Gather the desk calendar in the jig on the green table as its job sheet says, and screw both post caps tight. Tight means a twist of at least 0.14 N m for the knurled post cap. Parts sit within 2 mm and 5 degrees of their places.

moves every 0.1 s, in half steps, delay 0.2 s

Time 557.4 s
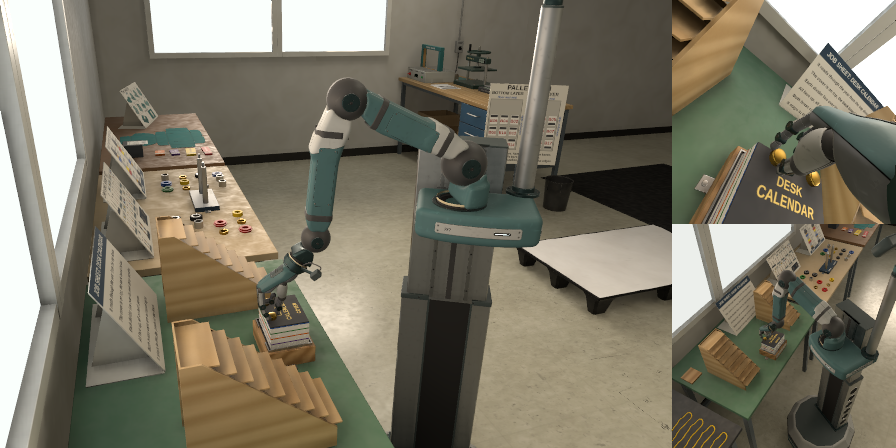C523 R464697562500600500401500485001t503535625i527558626m506545570e509558573

R500502500t511510497i494492496
Rt512511496i494491496
Rt511512496i495490496
Rt510513495i496489496
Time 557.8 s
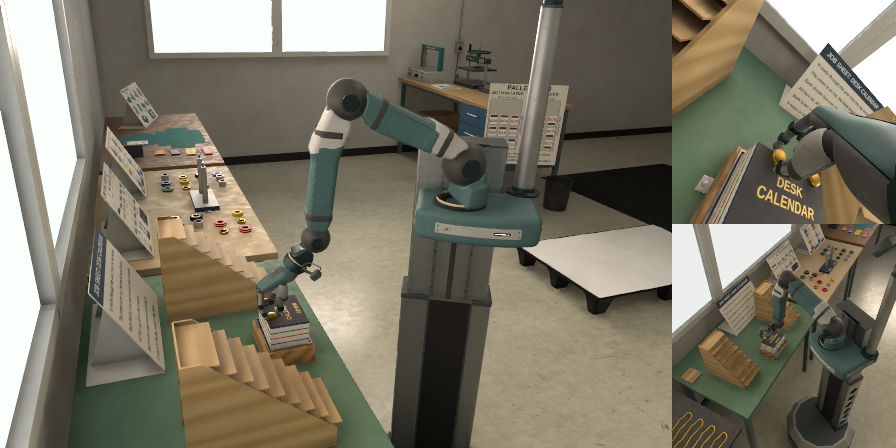C523 R464697562500600500401500485006t508532625i522562626m506545570e509558573

hold
Rt503500500i497501500
Rt501497500i498503500
Rt501495500i499505500
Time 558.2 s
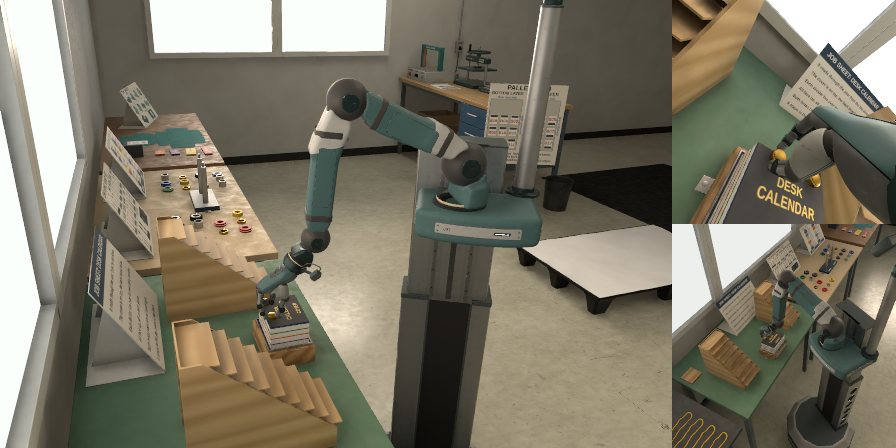C523 R464697562500600500401500485008t516532624i516564626m506545570e509558573

Rt498496500i501503500
Rt492499500i507501500
Rt486503500i512497500
Rt485507500i514493500
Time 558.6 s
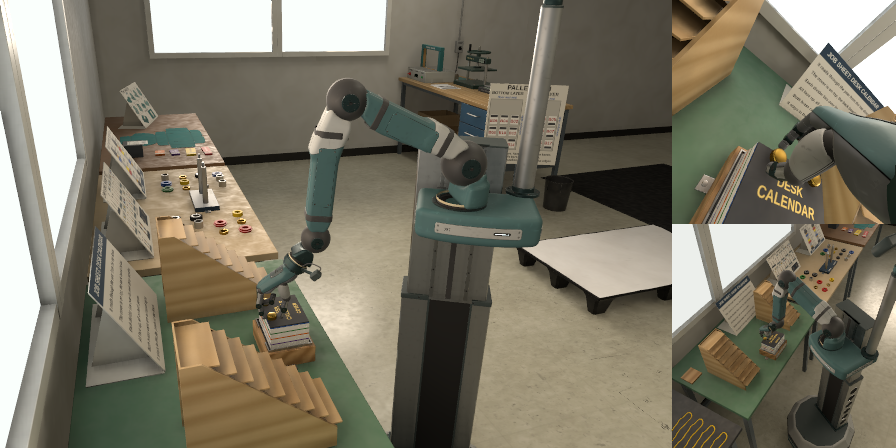C523 R464697562500600500401500485015t516527625i516569626m506545570e509558573

Rt491508500i508492500
Rt500510499i500491498
Rt508512498i495488497
Rt510513498i493488496
